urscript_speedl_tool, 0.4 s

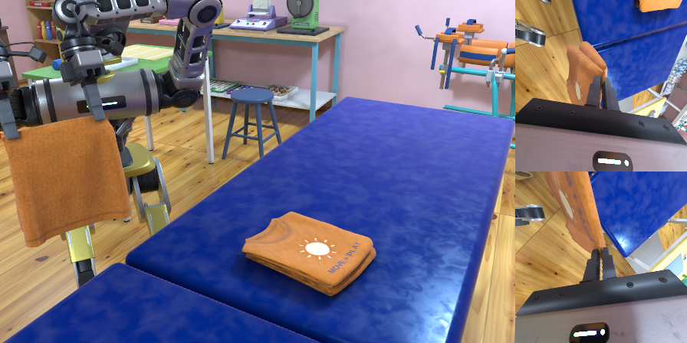R -464 308 826, 22 93 -30, 55 -37 -75, 6. L -332 308 925, 22 93 -30, 55 -37 -75, 6. Base. Camera 615, -1 43 90, 100 1 0

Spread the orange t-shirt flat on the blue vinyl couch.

speedl(in_tool([0.001, 0.001, 0.000, 0.00, 0.00, 0.00]), a=5) # right
rq_move(240) # right
speedl(in_tool([0.000, 0.000, 0.000, 0.00, 0.00, 0.00]), a=5) # left
rq_move(242) # left
set_base([0.104, 0.012, 0.560])
